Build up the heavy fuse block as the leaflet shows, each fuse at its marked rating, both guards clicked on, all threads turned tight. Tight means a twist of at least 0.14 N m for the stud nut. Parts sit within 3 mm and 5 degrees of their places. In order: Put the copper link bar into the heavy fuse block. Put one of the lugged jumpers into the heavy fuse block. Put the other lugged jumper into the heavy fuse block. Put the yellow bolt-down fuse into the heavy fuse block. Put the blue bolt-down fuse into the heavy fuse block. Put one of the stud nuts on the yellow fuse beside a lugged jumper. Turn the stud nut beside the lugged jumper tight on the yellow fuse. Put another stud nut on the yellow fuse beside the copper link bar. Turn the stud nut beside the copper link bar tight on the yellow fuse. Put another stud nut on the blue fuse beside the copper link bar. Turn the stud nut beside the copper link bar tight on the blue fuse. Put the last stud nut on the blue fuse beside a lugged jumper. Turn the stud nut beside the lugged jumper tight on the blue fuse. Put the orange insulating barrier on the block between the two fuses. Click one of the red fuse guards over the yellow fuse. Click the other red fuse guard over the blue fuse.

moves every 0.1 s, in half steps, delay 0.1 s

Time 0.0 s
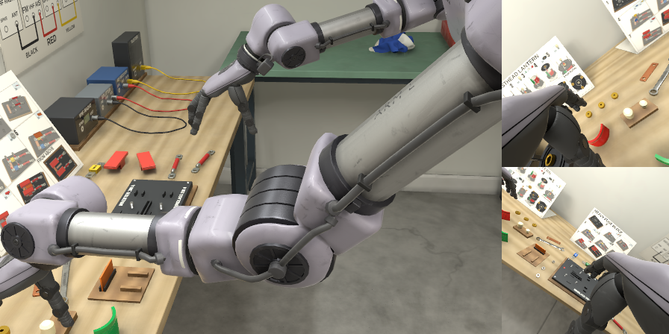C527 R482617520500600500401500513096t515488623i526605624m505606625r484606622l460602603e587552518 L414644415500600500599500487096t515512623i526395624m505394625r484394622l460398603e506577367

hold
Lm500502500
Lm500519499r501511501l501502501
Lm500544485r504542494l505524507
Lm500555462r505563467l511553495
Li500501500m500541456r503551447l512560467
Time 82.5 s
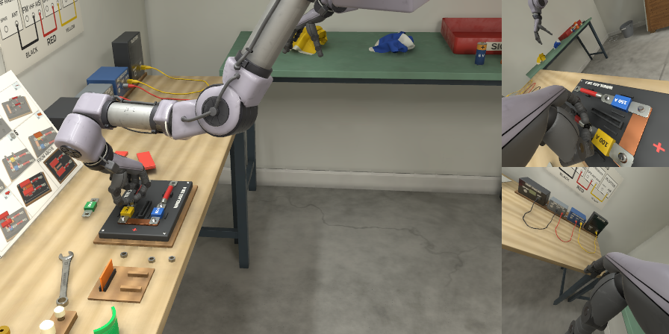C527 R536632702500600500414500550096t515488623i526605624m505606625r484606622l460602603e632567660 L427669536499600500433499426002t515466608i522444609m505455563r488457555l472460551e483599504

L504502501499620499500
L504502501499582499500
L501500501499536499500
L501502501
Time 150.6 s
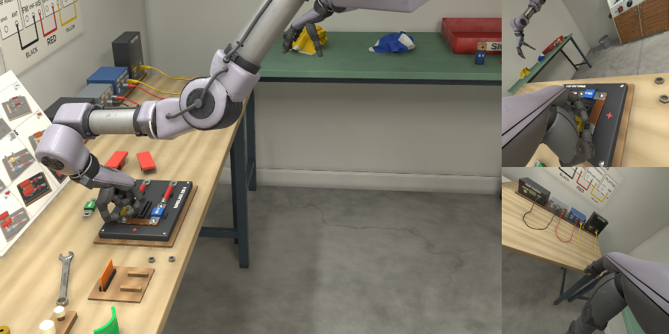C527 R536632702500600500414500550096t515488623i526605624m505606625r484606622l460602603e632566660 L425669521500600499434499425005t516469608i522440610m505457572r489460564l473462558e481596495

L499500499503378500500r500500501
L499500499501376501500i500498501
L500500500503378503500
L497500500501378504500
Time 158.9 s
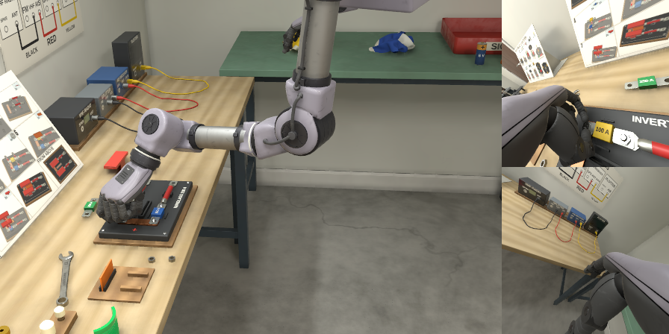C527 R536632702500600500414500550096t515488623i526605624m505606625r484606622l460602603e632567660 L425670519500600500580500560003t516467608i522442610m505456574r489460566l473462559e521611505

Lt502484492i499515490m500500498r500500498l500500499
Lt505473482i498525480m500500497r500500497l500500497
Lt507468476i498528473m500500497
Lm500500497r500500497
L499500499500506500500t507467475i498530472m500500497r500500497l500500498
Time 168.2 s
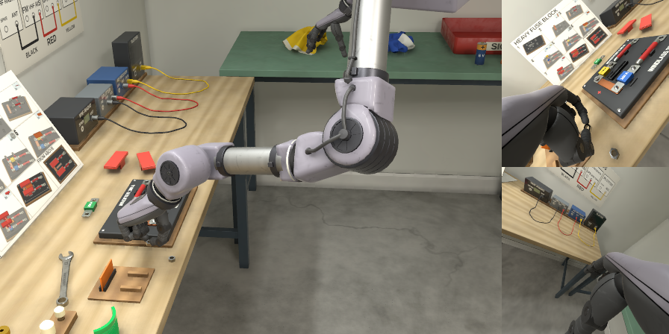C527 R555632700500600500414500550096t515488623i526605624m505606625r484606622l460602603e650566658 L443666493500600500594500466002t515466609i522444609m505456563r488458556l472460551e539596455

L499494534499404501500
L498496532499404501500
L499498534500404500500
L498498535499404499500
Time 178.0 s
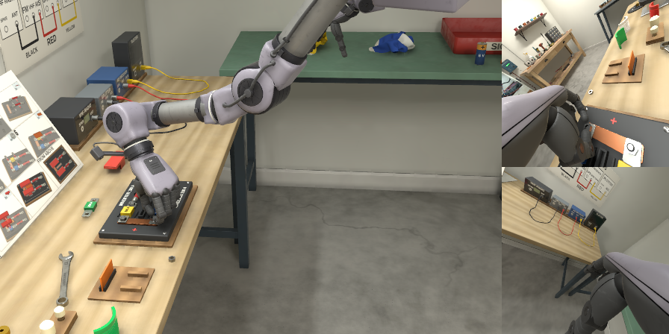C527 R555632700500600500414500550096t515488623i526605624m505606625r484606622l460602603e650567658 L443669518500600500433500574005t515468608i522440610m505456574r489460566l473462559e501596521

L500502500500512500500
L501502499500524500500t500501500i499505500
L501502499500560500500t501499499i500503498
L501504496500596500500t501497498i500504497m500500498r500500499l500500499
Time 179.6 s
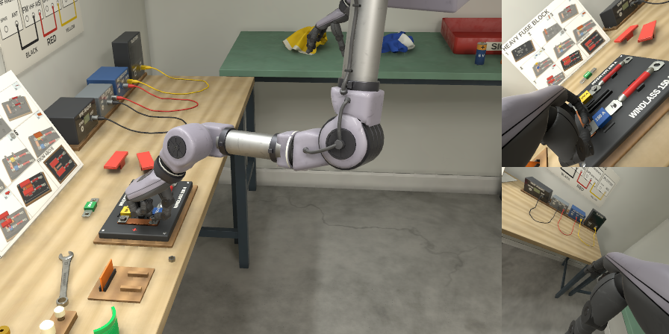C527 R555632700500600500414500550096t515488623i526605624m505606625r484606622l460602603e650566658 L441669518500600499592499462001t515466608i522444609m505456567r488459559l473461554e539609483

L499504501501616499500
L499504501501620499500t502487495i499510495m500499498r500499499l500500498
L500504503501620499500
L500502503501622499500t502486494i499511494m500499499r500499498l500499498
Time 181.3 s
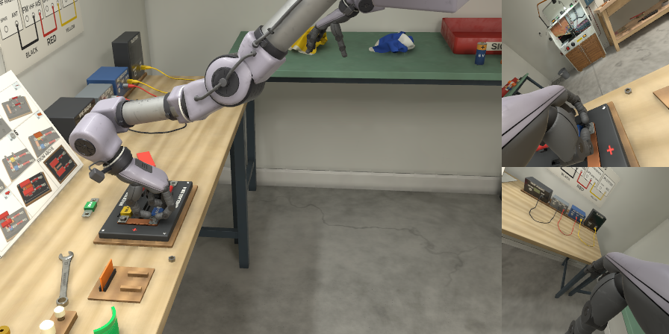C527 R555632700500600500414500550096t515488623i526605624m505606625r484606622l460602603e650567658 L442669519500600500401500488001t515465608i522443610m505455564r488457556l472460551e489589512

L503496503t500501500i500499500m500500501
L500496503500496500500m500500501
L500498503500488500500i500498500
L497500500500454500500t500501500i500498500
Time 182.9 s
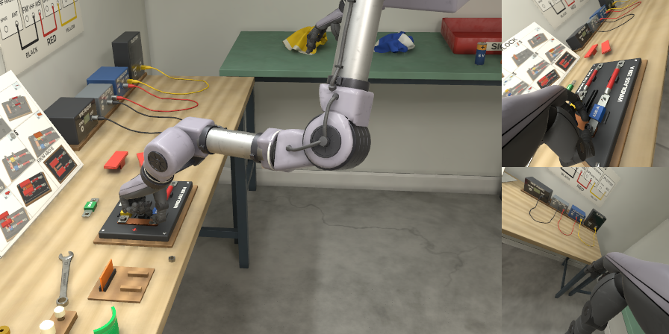C527 R555632700500600500414500550096t515488623i526605624m505606625r484606622l460602603e650567658 L441669518501600500580499441005t516468608i522439610m505457574r489460566l473463559e532605473

L501498499499378504500
L503500500497376503500
L503498500497376503500
L501498501497378503500
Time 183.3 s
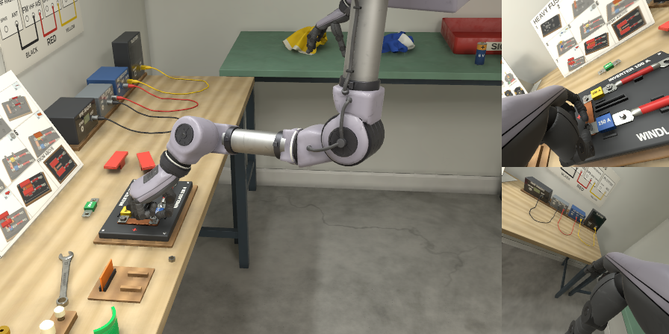C527 R555632700500600500414500550096t515488623i526605624m505606625r484606622l460602603e650567658 L442669517501600501597499522005t516468608i522439610m505457574r489460566l473463559e541610491

L503498500496376501500
L503500503497376500500
L503498503497374500500
L503498503497378500500
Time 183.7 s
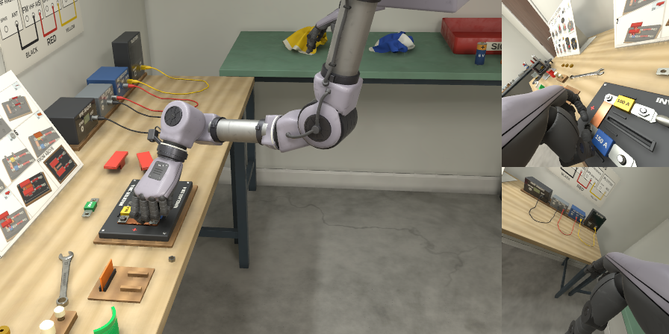C527 R555632700500600500414500550096t515488623i526605624m505606625r484606622l460602603e650567658 L442669517500600501545499589005t516468608i522439610m505457574r489460566l473463559e532610509

L503500503499374499500
L501500504499376499500
L499500504499374499500
L500500503497406497500
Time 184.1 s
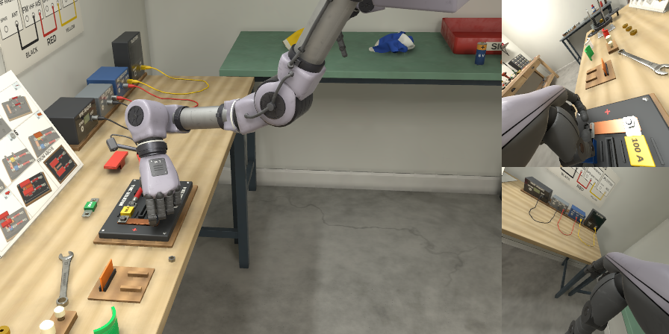C527 R555632700500600500414500550096t515488623i526605624m505606625r484606622l460602603e650567658 L443669518499600500459499591005t516468608i522439610m505457574r489460566l473463559e512602520

L500498500499454496500
hold
hold
hold
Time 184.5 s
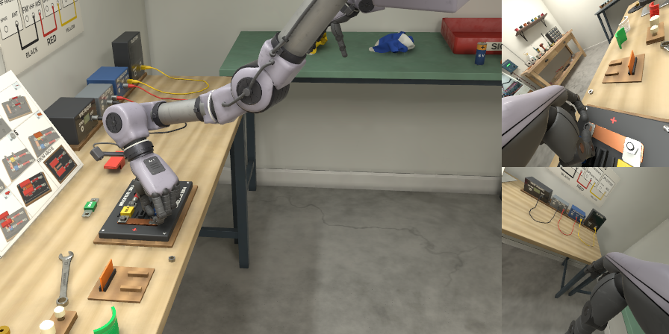C527 R555632700500600500414500550096t515488623i526605624m505606625r484606622l460602603e650567658 L443669518500600500433501574005t516468608i522439610m505457574r489460566l473463559e501596522

hold
L501500499500502500500t500498500i500502500
L500502500500506500500t500495500i500505500
L500502500500512500500
L501502499500524500500t500501500i500505500
L503502497500560500500t500500499i500503498
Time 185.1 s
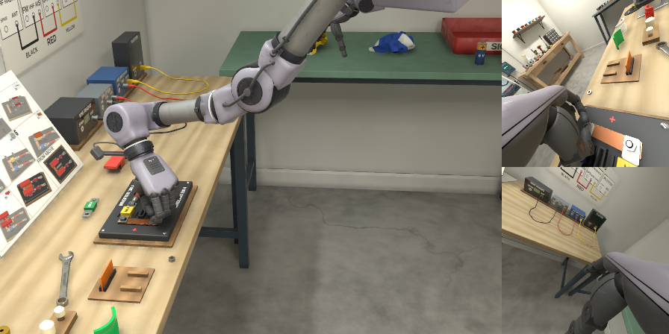C527 R555632700500600500414500550096t515488623i526605624m505606625r484606622l460602603e650567658 L443669518500600500436501577001t515465608i522442610m505457574r489460566l473463559e501596522

L501504496500596500500t501497498i500504497m500500498r500500499l500500499
L501504499500618500500t501494498m500500497r500500498l500500498
L500502497500624500500i500504498m500500497r500500497
L500502497500624500500t501493498i500505498m500500497r500500497l500500498
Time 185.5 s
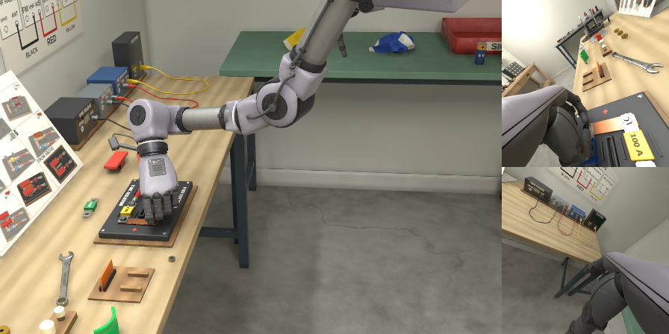C527 R555632700500600500414500550096t515488623i526605624m505606625r484606622l460602603e650567658 L442669518500600500489500599002t515467608i522444609m505457573r489460565l473463559e516604519

L500502497500622500500t501493497m500500497r500500497l500500498
L499502496500622500500t501492497i499506498m500500497r500499498
L497504497501624501500
L497504497501622501500t502491496i499507497m500499498r500499498l500499498
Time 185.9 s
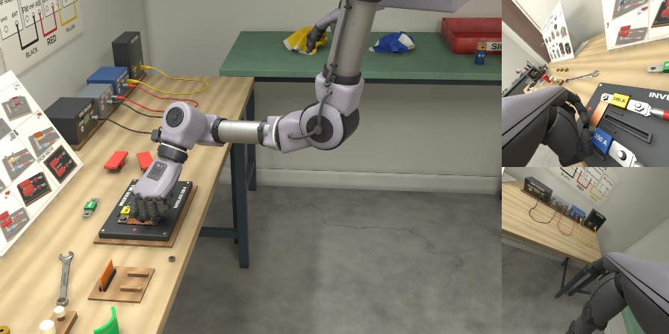C527 R555632700500600500414500550096t515488623i526605624m505606625r484606622l460602603e650566658 L442669518501600500570499572001t515466608i522444609m505457569r489459561l473463556e535610506

L499504499501624501500
L497504500500626500500
L497504500500622500500t502489495i499508496m500500498r500500499l500499499
L497504500501622501500
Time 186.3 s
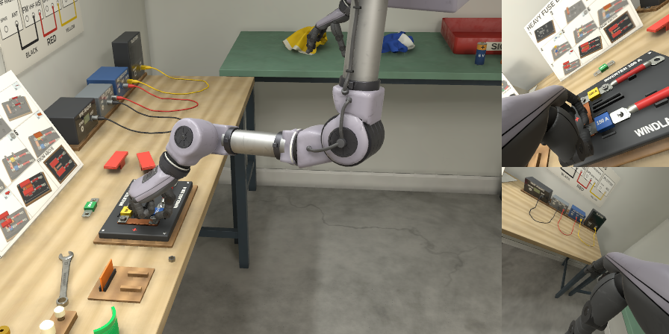C527 R555632700500600500414500550096t515488623i526605624m505606625r484606622l460602603e650566658 L441669518501600499600499493001t515466608i522444609m505456567r488458559l473462554e541610488

L499504501503618500500
L499504501501620499500t503488495m500500499r500499499l500499499
L499504501501618499500i499509495r500499498l500499498
L500504503501620499500t503487494m500500499
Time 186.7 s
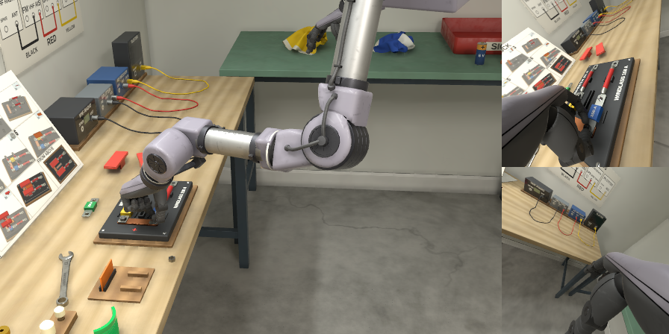C527 R555632700500600500414500550096t515488623i526605624m505606625r484606622l460602603e650567658 L441669518500600498561499421001t515466608i522444609m505456565r488458559l472461553e529604472

L500504503501622499500i499511494
L500502503503624497500
L500502503503624497500t502487494m500499498r500500499l500500499
L501502501501624499500
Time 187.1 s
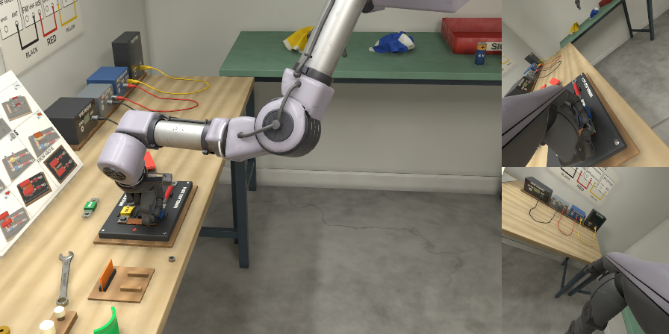C527 R555632700500600500414500550096t515488623i526605624m505606625r484606622l460602603e650567658 L441669519500600499481499402001t515466608i522444609m505456564r488458557l472460552e509599479

L503504503500624500500
L503504503499622499500
L504502501499622499500
L503502503500586497500
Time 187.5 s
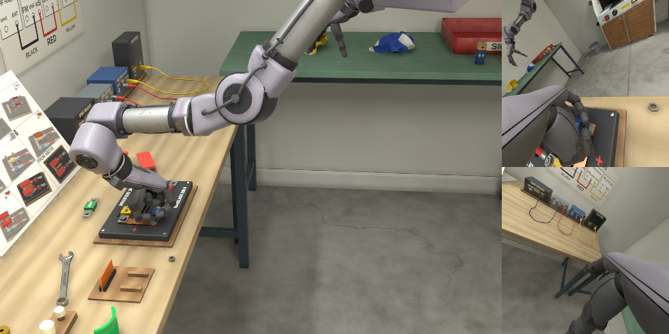C527 R555632700500600500414500550096t515488623i526605624m505606625r484606622l460602603e650567658 L442669519499600500413499451002t515466608i522443609m505455563r488458556l472460551e493593502

L503502503500540497500
hold
hold
L501498501t502489495i499510495
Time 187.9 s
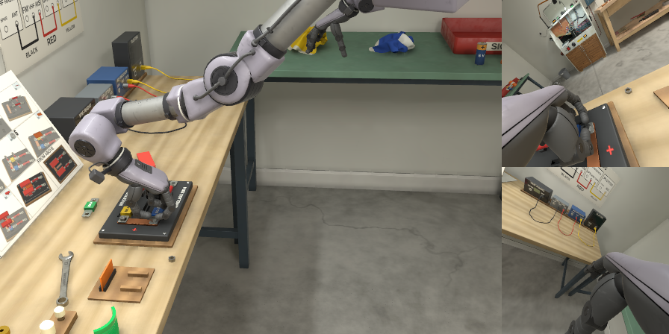C527 R554632700500600500414500550096t515488623i526605624m505606625r484606622l460602603e650567658 L442669519500600500401500487001t515466608i522444610m505455563r488458556l472460551e489589512

L501496501t501495498i500504498
L500496503500496500500t500500499i500499500
L500498503500484500500t500501500
L499500501499444501500i500498500
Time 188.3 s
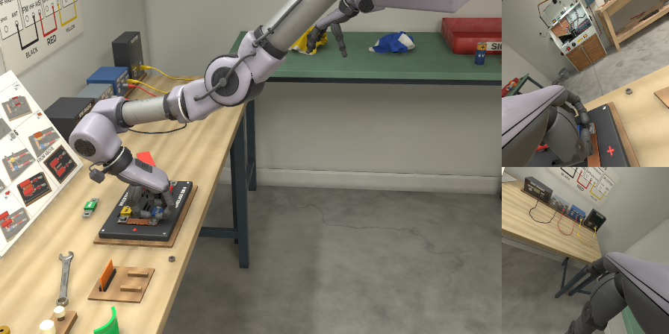C527 R555632700500600500414500550096t515488623i526605624m505606625r484606622l460602603e650566658 L442669519500600500401500486002t515466608i522444610m505455563r488458556l472460551e489589512

L497502500499404501500t500502500i500498500
L496500496501382501500t500502500i500496500m500501502r500501502l500501501
L494498497501376501500m500501503r500501503l500501502
L497498497503374500500m500500506r500501505l500501504
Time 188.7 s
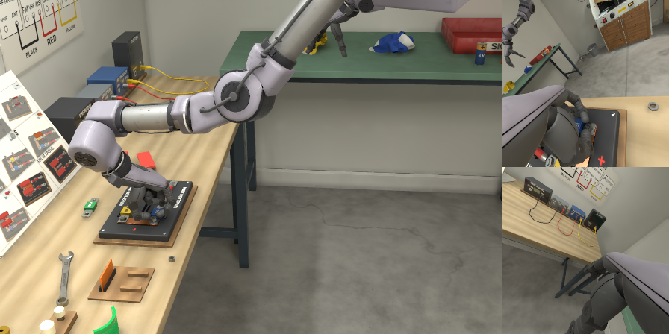C527 R554632700500600500414500550096t515488623i526605624m505606625r484606622l460602603e650566658 L442669519499600498424499435005t515468608i522441610m505455563r488458556l472460551e495594497

L499500499503376500500t501500500m500500506r500501506l500502505
L500500497503376503500m500500506r500501505l500501505
L499500499503376503500m500501505r500501504l500501504
L499500499503378503500m500501504l500500503
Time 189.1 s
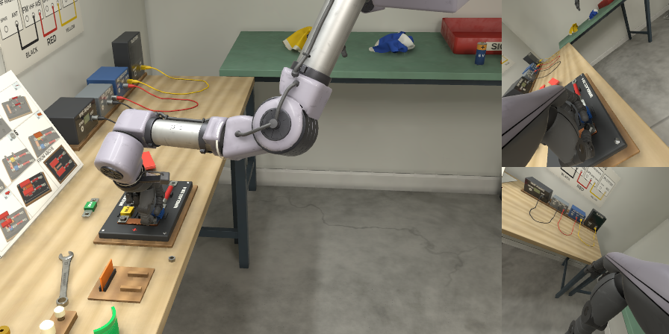C527 R555632700500600500414500550096t515488623i526605624m505606625r484606622l460602603e650566658 L441669518501600498501498400006t515468608i522439610m505456570r489459563l473462556e513600475

L499500499503378503500r500500502
L500498497501380504500
L501498499499382504500
L501498499499382504500
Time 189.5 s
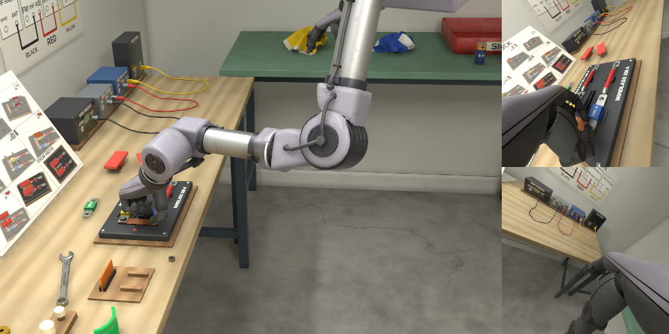C527 R555632700500600500414500550096t515488623i526605624m505606625r484606622l460602603e650567658 L441669518502600500577498436005t516468608i522439610m505457574r489460566l473462559e533605474

L501500499499378504500
L501500499497376503500
L501500501497374503500
L501498501497374503500
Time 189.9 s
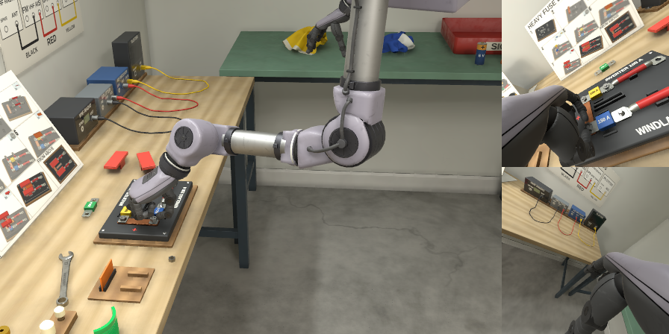C527 R555632700500600500414500550096t515488623i526605624m505606625r484606622l460602603e650567658 L442669517501600500599499515005t516468608i522439610m505457574r489460566l473462559e541610492

L503498500499374501500
L501498501497378500500
L501498504497378500500
L501498504497376500500
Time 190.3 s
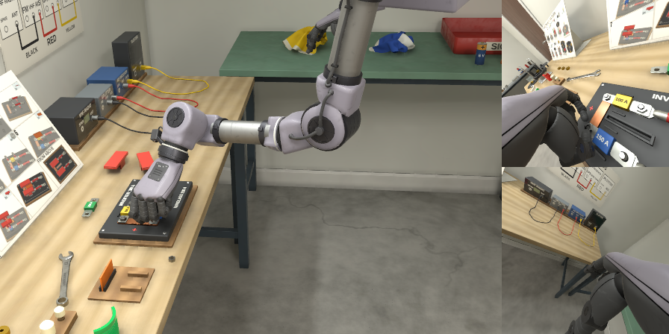C527 R555632700500600500414500550096t515488623i526605624m505606625r484606622l460602603e650567658 L442669517500600501550499586005t516468608i522439610m505457574r489460566l473462559e531610510

L501500504499376499500
L500500503499378499500
L500500503497378497500
L501500501499414496500
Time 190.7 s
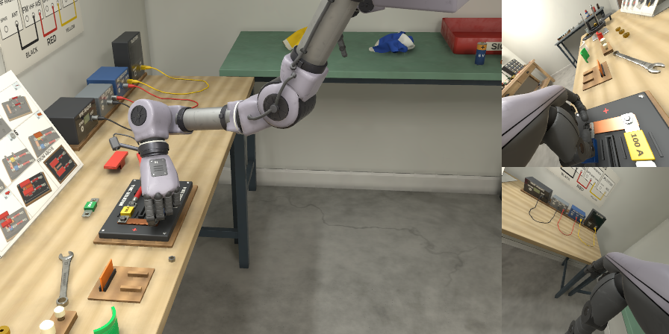C527 R555632700500600500414500550096t515488623i526605624m505606625r484606622l460602603e650567658 L443669518499600501466499594005t516468608i522439610m505457574r489460566l473462559e511602520

L501498501500462497500
hold
hold
hold
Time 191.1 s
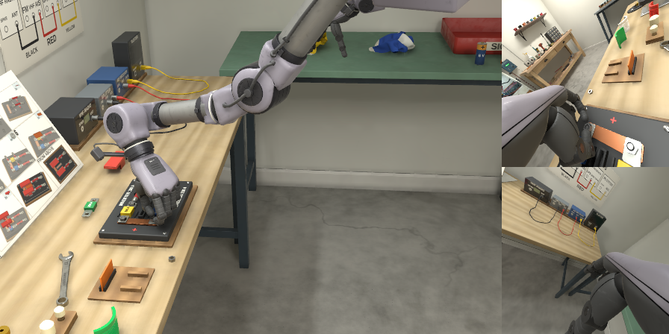C527 R555632700500600500414500550096t515488623i526605624m505606625r484606622l460602603e650567658 L443669518500600500433500575005t516468608i522439610m505457574r489460566l473462559e501596521

L499500499
hold
L499502499
hold
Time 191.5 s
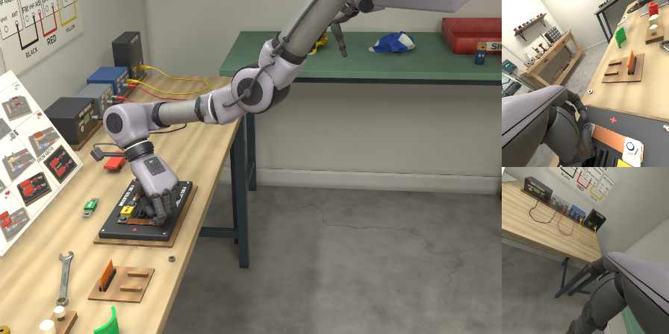C527 R555632700500600500414500550096t515488623i526605624m505606625r484606622l460602603e650567658 L443669518500600500433500575005t516468608i522439610m505457574r489460566l473462559e501596521

L499500499
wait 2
L500500500500502500500t500498500i500503500
L500500500500504500500t500496500i500505500
L500500500500510500500t500496500i500505500
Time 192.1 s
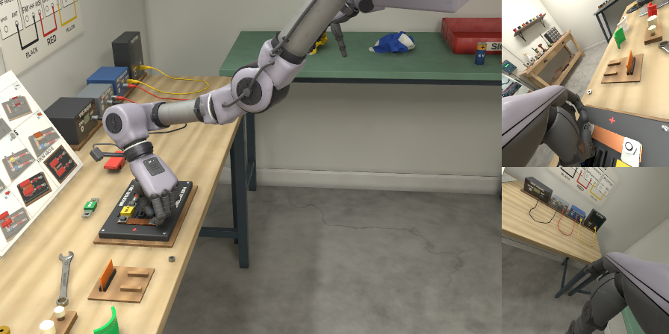C527 R555632700500600500414500550096t515488623i526605624m505606625r484606622l460602603e650567658 L443669518500600500434500575004t516467608i522440610m505457574r489460566l473462559e501596521

L501500499500524500500t500501500i500505500
L500502497500560500500t500501500i500501499
L500504497500598500500t501496498i500504497m500500499r500500499l500500499
L501504499500618500500m500500498r500500498l500500498
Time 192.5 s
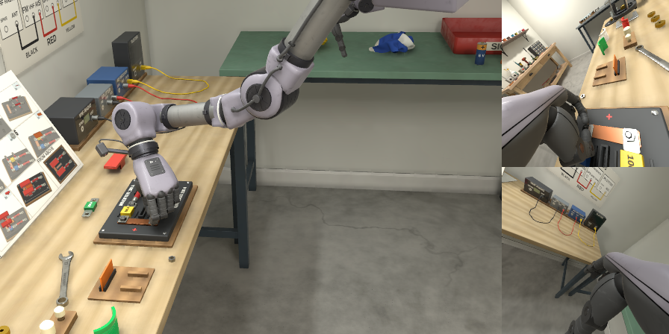C527 R554632700500600500414500550096t515488623i526605624m505606625r484606622l460602603e650567658 L442669518500600500459500591002t515468608i522444610m505457574r489460566l473462559e505599521

L500502497500622500500t501493498i500505498m500500497r500500497
L501502496499622501500t500493497m500500497r500500497l500500498
L500502497499624501500t500492497i499506497m500500497r500500497l500500498
L499504496499624501500t501491496i500507496m500500497l500500498
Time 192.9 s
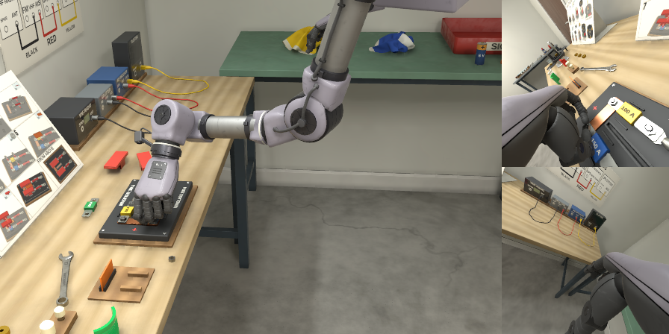C527 R555632700500600500414500550096t515488623i526605624m505606625r484606622l460602603e650567658 L442669518500600500542500591002t516467609i522444610m505457571r489460563l473462557e526608514

L499502496500626500500m500500497r500499498l500499498
L499502496500624500500
L497502497501624501500t502490496i499508496m500499498r500499498l500499498
L497502497501622501500
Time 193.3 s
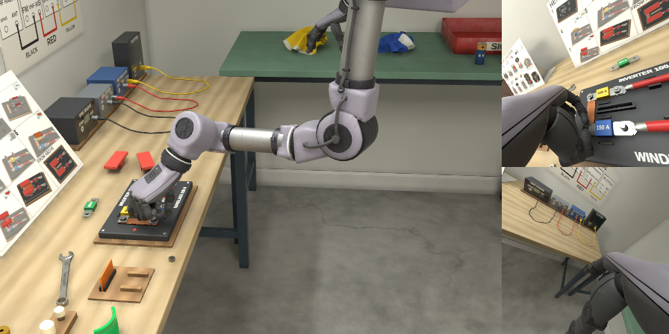C527 R555632700500600500414500550096t515488623i526605624m505606625r484606622l460602603e650566658 L441669518501600499597499525001t515467608i522444609m505457567r488459560l473461555e540611498

L497502497501618501500
L496502499500616500500t502489495m500500498r500499498l500499499
L496504499501616499500
L497504500501616499500
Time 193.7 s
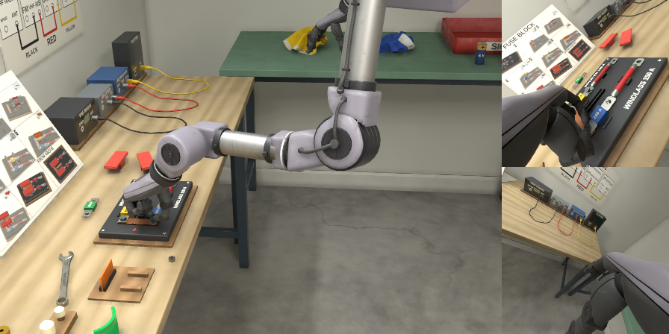C527 R555632700500600500414500550096t515488623i526605624m505606625r484606622l460602603e650566658 L441669518500600498584499445002t515467608i522445609m505456565r488458558l472461553e537607479

L497504500501618499500
L499504501501620499500
L500504500503620497500
L501504501503622497500t500488495i499509495l500500499
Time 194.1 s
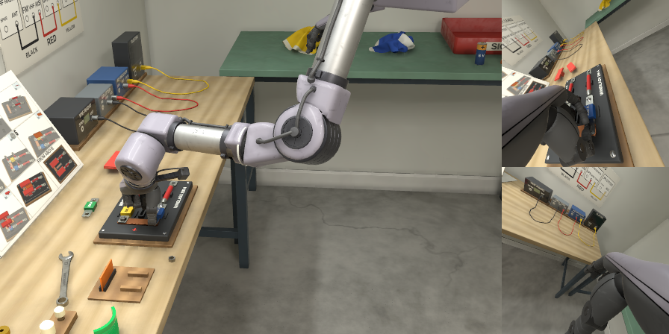C527 R555632700500600500414500550096t515488623i526605624m505606625r484606622l460602603e650567658 L441669519499600499515499401002t516467608i522444609m505456565r488458557l472460553e519601472

L503504500500622497500t501487495i499510495
L503504500499626499500
L503504500499626499500t501487494i499512494m500499499r500500499l500500499
L504504499500626497500
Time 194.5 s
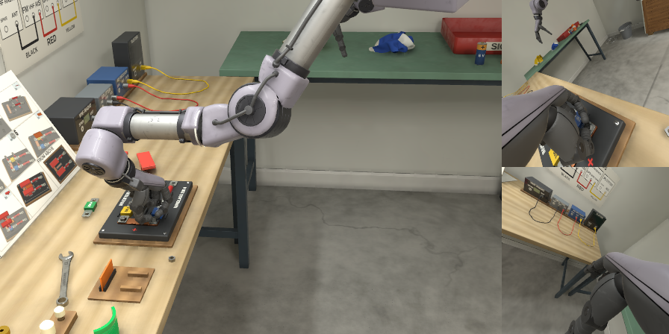C527 R555632700500600500414500550096t515488623i526605624m505606625r484606622l460602603e650567658 L441669519499600499434499425001t516465608i522443609m505456565r488458557l472460552e500597489

L504504499500622497500
L504502499499588499500
L503502500499544499500
hold
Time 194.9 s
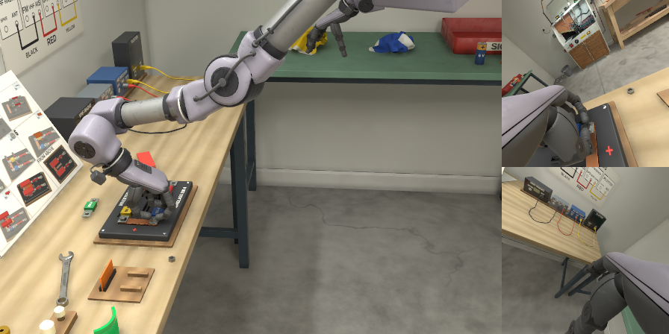C527 R555632700500600500414500550096t515488623i526605624m505606625r484606622l460602603e650567658 L442669519500600500401500486001t515465608i522443610m505455564r488458557l472460551e489589511

hold
L500500500t502489495i499512494m500500499r500499499
L500496500500498500500t501495498i500505498
L500496500500494500500t500500499i500499500m500500501r500501500
L500498500500484500500t500500499m500500501r500501501
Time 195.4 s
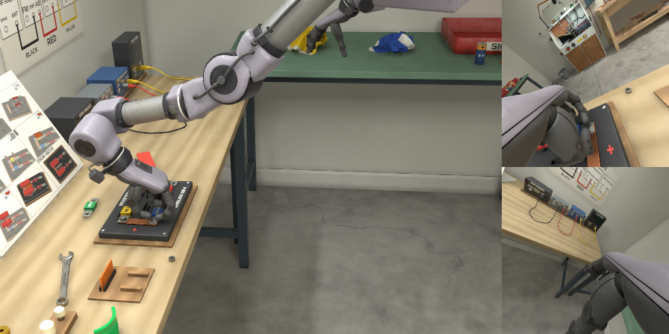C527 R555632700500600500414500550096t515488623i526605624m505606625r484606622l460602603e650567658 L442669519500600500401500487001t515465609i522444610m505455563r488457556l472460551e489589512

L497500500500446500500t500501500i500498500
L497502500500404503500t500502500i500498500
L496500496500380503500t500504501i500497500m500500501r500500501l500500501
L497500497503378500500t500502500i500497499
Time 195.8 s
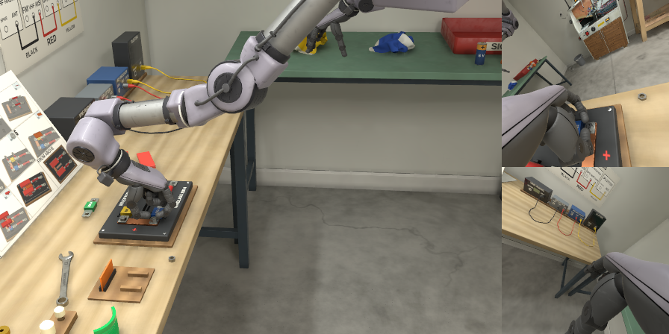C527 R554632700500600500414500550096t515488623i526605624m505606625r484606622l460602603e650566658 L442669519499600499412499452003t515466608i522441610m505455564r488458557l472460551e492592503

L496500499503374500500m500501505r500501504l500501504
L499500499503376500500t501500500i500499500m500501505r500501505l500502505
L500500497504376501500m500500506r500501505l500502505
L499500499503378503500m500501504r500501504
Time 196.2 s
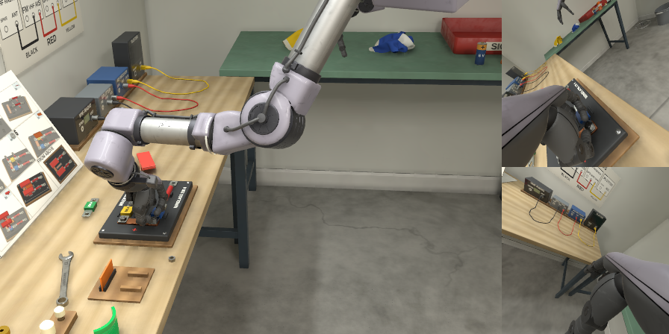C527 R555632700500600500414500550096t515488623i526605624m505606625r484606622l460602603e650566658 L441669518500600498481498402006t515468608i522439609m505456568r488459560l473461555e508599480

L499500499503376503500
L500500500503382503500
L501500499501380504500
L501498499500382503500
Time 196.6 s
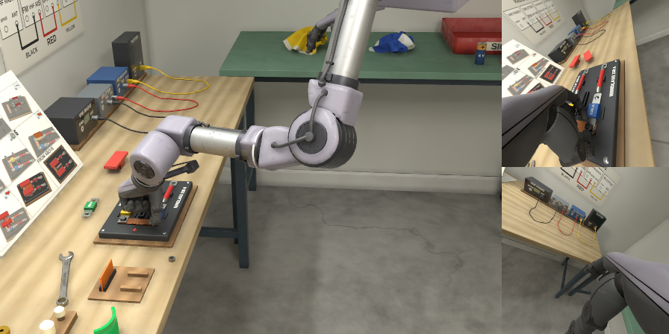C527 R555632700500600500414500550096t515488623i526605624m505606625r484606622l460602603e650566658 L441669518502600499561498421005t516468608i522439610m505457572r489460564l473462558e528603472

L503498500500378503500m500500501r500500501l500500501
L501500499497376503500m500500502l500500502
L503500500497376503500r500500501
L501498501497376503500r500500501
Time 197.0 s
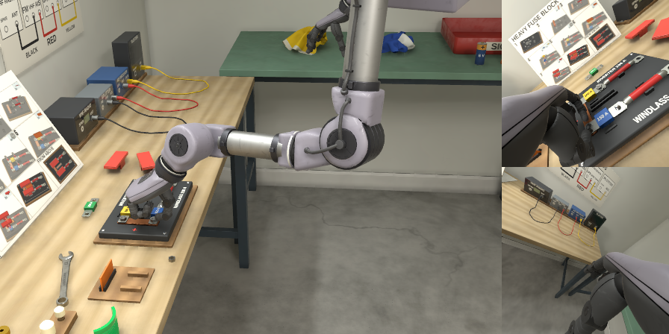C527 R555632700500600500414500550096t515488623i526605624m505606625r484606622l460602603e650567658 L441669517502600500600498494005t516468608i522439610m505457573r489460565l473463558e541610487

L501498501497376503500
L501500501497376500500
L503500503497374500500
L503498503497376500500
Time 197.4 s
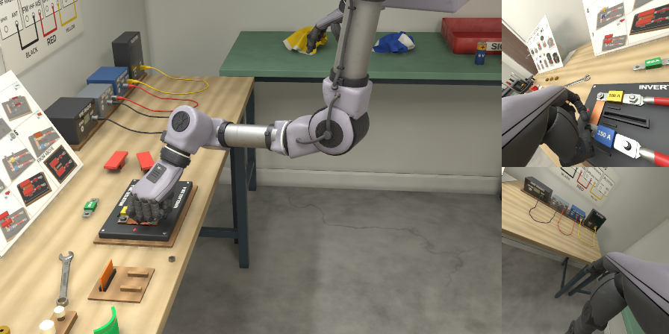C527 R555632700500600500414500550096t515488623i526605624m505606625r484606622l460602603e650567658 L442669517500600501568499573006t516468608i522439610m505457574r489460566l473462559e535611506

L503498503497376500500
L501500504499376499500
L501500504499374499500
L501502504497380497500
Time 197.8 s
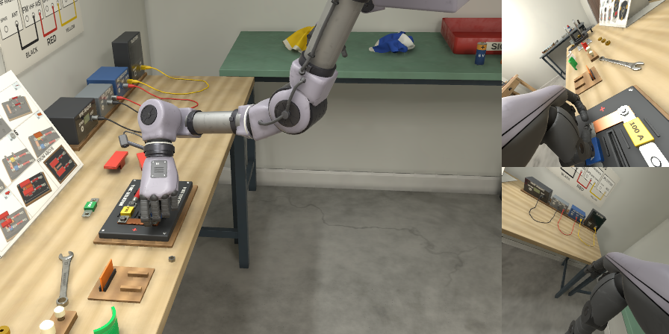C527 R555632700500600500414500550096t515488623i526605624m505606625r484606622l460602603e650567658 L443669518499600501487499599005t515468608i522439610m505457574r489460566l473462559e516604518

L503502503497414497500
L501500501500460497500
hold
hold
